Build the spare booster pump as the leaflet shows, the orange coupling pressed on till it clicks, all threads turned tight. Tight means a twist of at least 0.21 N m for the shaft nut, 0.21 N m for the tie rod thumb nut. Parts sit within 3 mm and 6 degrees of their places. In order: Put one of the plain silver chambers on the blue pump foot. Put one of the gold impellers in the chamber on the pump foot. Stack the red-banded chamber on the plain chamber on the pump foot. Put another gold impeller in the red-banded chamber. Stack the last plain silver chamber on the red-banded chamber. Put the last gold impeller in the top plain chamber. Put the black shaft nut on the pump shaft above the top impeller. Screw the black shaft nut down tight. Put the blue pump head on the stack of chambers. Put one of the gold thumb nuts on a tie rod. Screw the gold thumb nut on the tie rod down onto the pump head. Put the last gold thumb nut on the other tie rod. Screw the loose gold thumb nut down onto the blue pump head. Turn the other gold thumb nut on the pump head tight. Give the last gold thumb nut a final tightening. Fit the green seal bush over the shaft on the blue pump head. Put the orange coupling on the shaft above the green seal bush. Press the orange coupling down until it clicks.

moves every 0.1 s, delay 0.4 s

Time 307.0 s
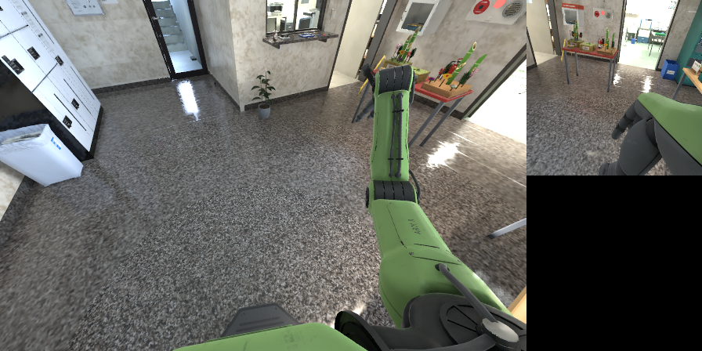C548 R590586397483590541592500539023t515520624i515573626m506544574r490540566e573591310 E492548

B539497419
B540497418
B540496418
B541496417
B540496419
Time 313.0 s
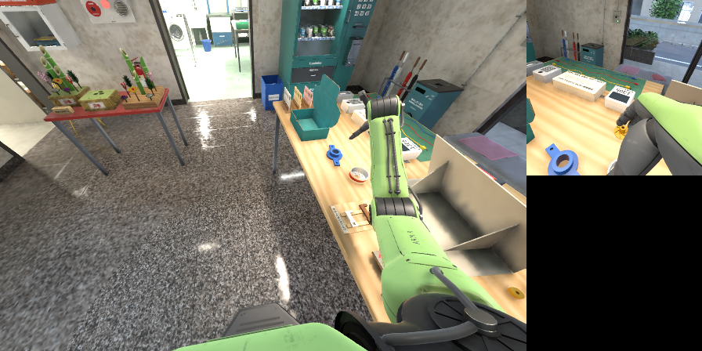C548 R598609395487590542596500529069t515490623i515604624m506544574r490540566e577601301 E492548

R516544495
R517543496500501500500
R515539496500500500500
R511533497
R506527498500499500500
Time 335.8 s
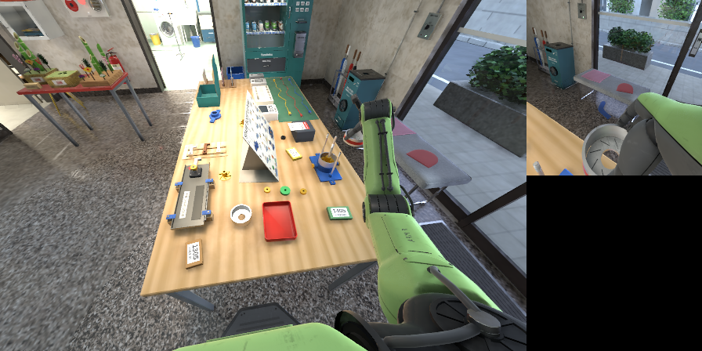C548 R588606403481590540590500543053t514501624i515593626m506545563r490543555e569597308 E492548

R498521500
R499519500
R499511500
hold
hold
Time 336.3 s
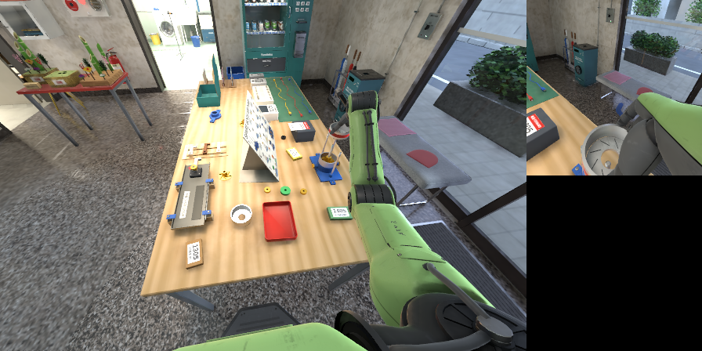C548 R577607408477590537584500554053t514501624i515593626m506545563r490543555e564598309 E492548

hold
hold
hold
hold
R500498500
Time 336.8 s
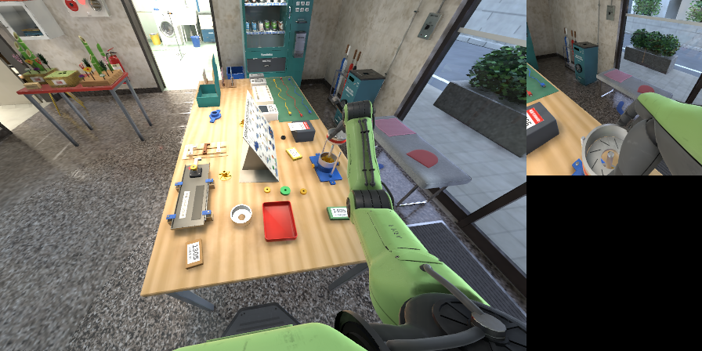C548 R576612408476590537584500554053t514501624i515593626m506545563r490543555e564599308 E492548

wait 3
R499508499
R499518499
R499524500500499500500
R499526500
R499528499500499500500
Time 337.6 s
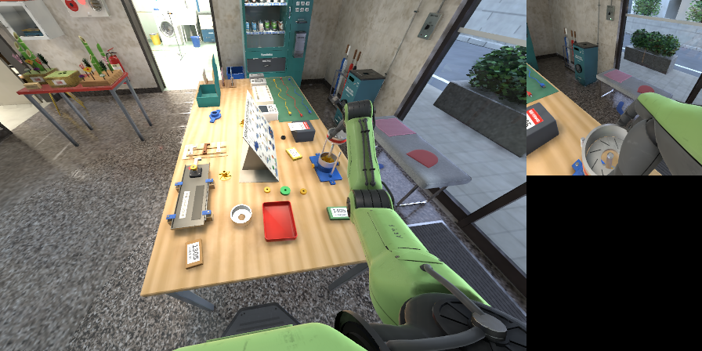C548 R577612408476590537584500554053t514501624i515593626m506545563r490543555e564600308 E492548

R499528499500499500500
R499526500500499500500
R499525500500498500500
R499519499
R500513499
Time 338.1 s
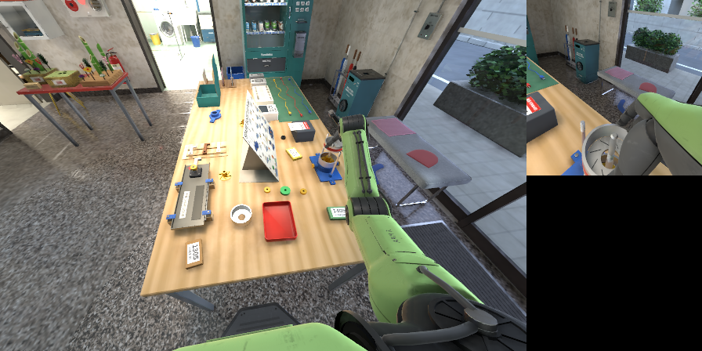C549 R576627408476590536584500555053t514501624i515593626m506545563r490543555e563605305 E492548

R500509499
R499507499500499500500
hold
R500499500
hold
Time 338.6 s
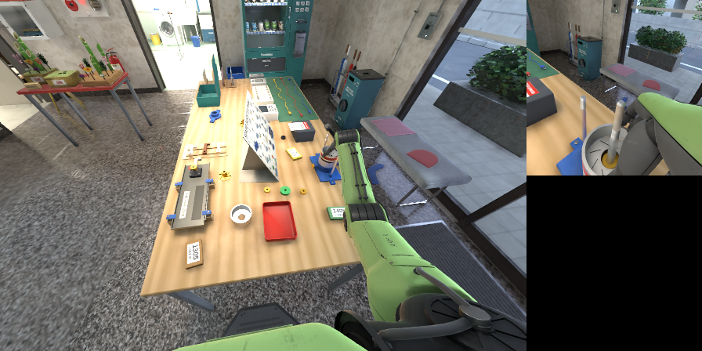C548 R576638408475590536583500556053t514501624i515593626m506545563r490543555e562607303 E492548

R500499500500500500500
R500500500t501518500i501483501
Rt500506501i500494501
Rt500499500i500501500
Rt500498500i500502500
Rt500497500i500503500
Rt500496500i500503500
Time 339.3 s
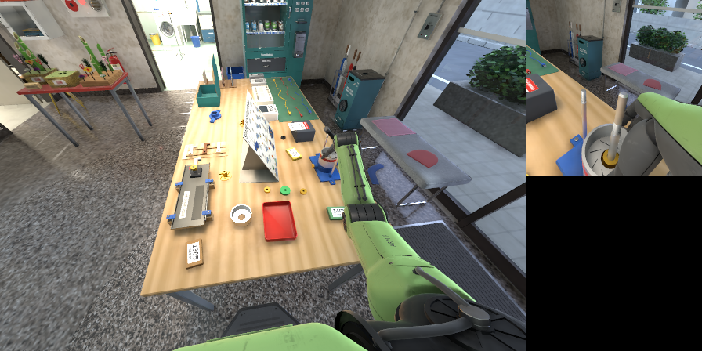C548 R576639408475590535582500557055t514499624i514595625m506545563r490543555e562607303 E492548

Rt500492499i500506499m500499505r500498505
Rt501494499m500498507r500499505
Rm500498508r500499505
Ri501502500m500500506r500499506
hold
Rm500501502r500499504
hold
Rm500500501
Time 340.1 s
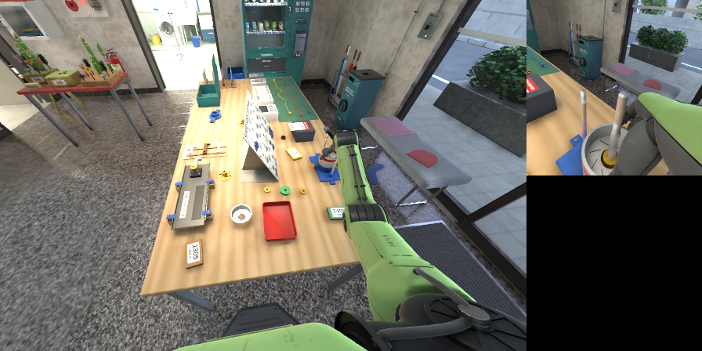C548 R576639408475590535582500557067t515491624i515603624m506543572r490541562e562607303 E492548

R500498500
R500488500
R499475499500501500500
R498462497500502500500
R495453495
R489451489
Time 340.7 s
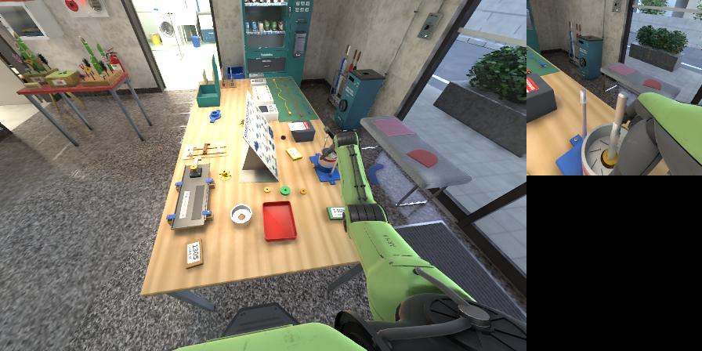C548 R576639408475590535582500557067t515491623i515603625m506544574r490540566e562607303 E492548

R483453483
R477459477499499500500
R472463472499497500500
R469468469499496500500
R468472468500495500500
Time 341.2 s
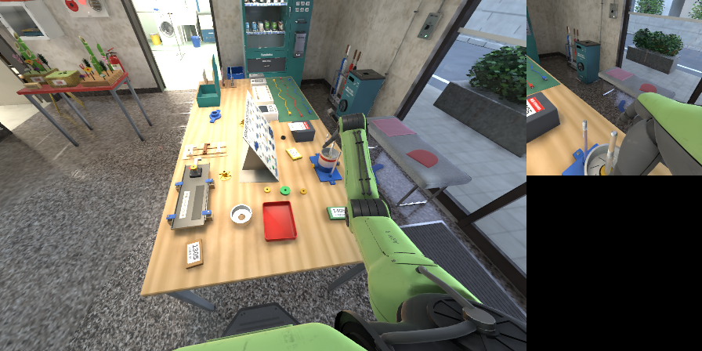C548 R573616404476590536583500555067t515491623i515603625m506544574r490540566e563604305 E492548

R467475467500494500500
R465477466500492500500
R465481466501491500500
R465485466504490499500
R466489466507488498500
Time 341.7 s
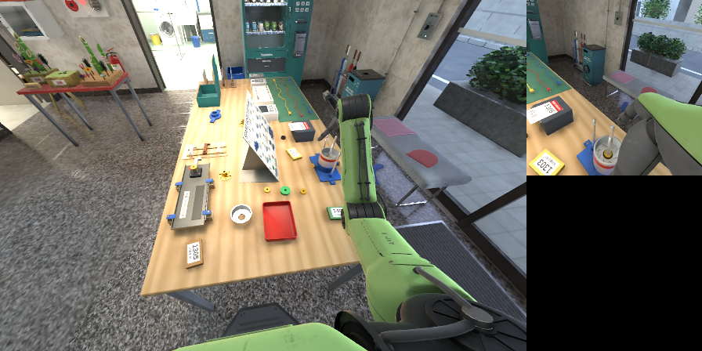C548 R558597388474590535580499560067t515491623i515603625m506544574r490540566e559607304 E492548

R468491467509488498500
R474494473509490499500
R481497481506493500500
R489499491503496500500
R495500498
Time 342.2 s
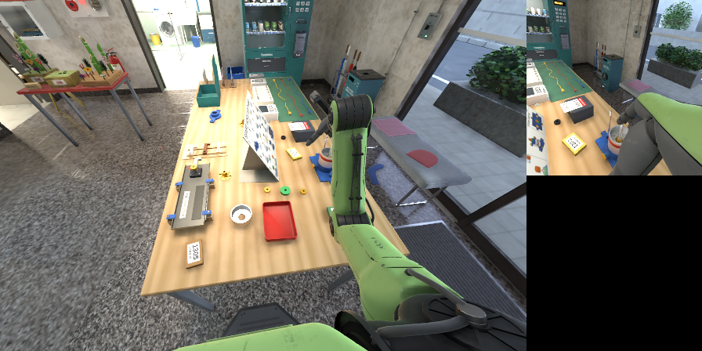C548 R540588369470588538567492574067t515491623i515603625m506544574r490540566e552614300 E492548

hold
R499500500
hold
hold
hold
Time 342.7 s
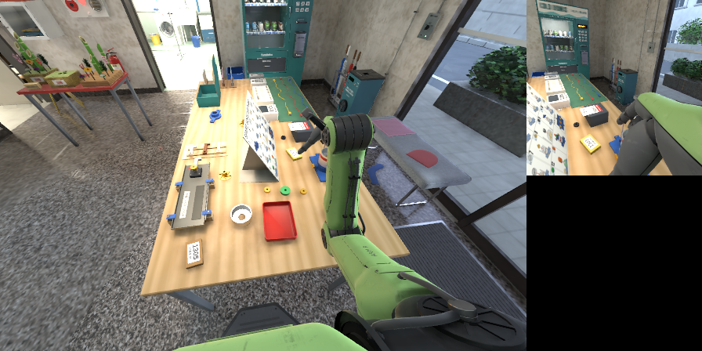C548 R534586363467584542560485578067t515491623i515603625m506544574r490540566e549617297 E492548

R500501500
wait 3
B500500503
B500500510
R499500500 B500500521
B500500532
B500500542
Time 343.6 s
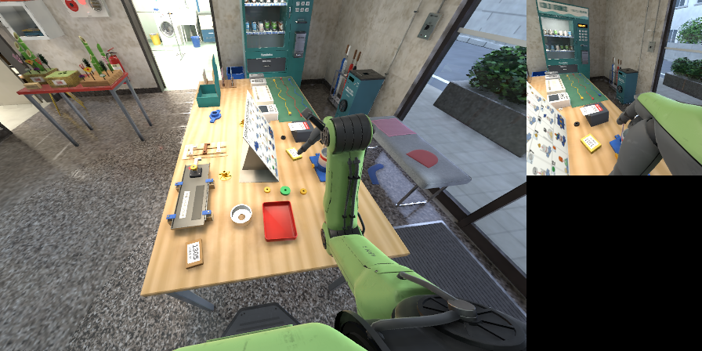C548 R533587362467585542560485578067t515491623i515603625m506544574r490540566e549618297 E492548

R498500501500500500500 B500500550
B500500558
B500500565
B500500571
B500500575
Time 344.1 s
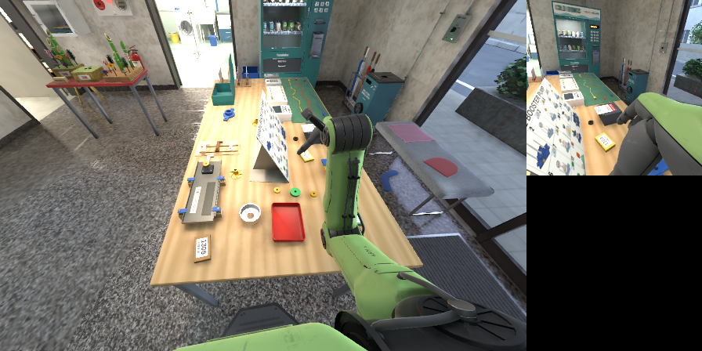C548 R533587362467584542560485578067t515491623i515603625m506544574r490540566e547618298 E492548

B500500577
B500500578
B500500578
B500500576
B500500573
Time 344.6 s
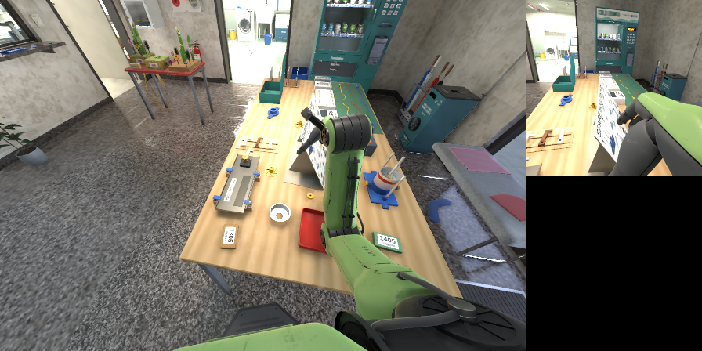C548 R533587363466584542560485578067t515491623i515603625m506544574r490540566e546618299 E492548

B500500568
B500500561
B500500554
B500500545
B500500536
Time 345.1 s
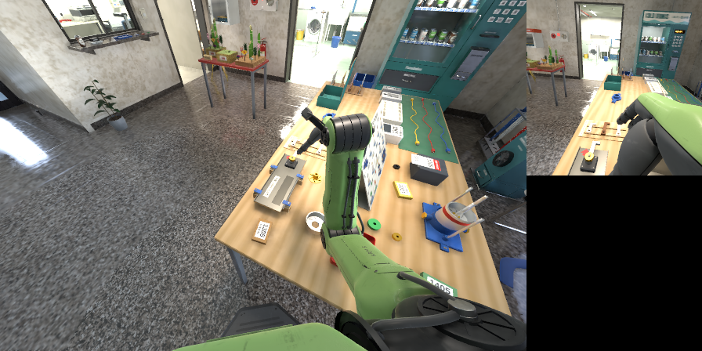C548 R533587363466584542560485578067t515491623i515603625m506544574r490540566e547618298 E492548

R500500499 B500500526
B500500515
R501500499
hold
hold
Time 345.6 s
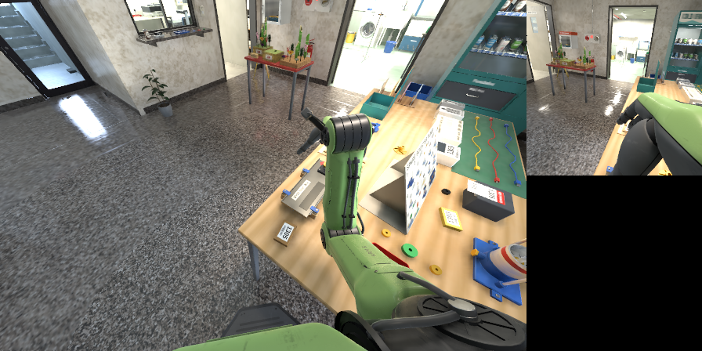C548 R533587363466584542560485578067t515491623i515603625m506544574r490540566e548618297 E492548

hold
hold
R508507501499503500500t500509501i500494501
R517516501499507500500t500515501i500488501
R527524502498510500500t500514500i500487500
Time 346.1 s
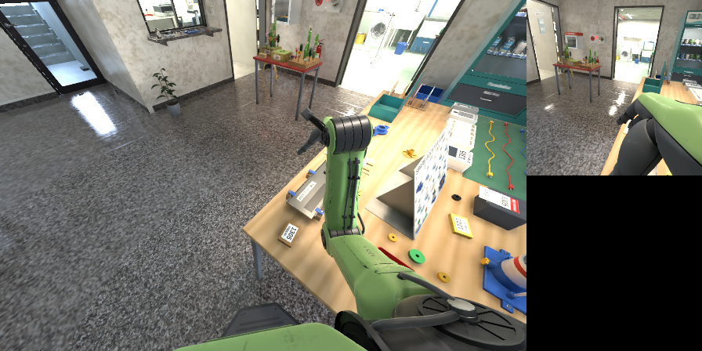C548 R533587362467584542560485578067t515491623i515603625m506544574r490540566e549618297 E492548

R533529503498512501500t500512500i500489500
R536532504498513501500t500513500i500489500
R537534504497513501500t500508500i500488500
R537534504497513501500t500505500i500495500
R538534503497513501500t500503500i500495500
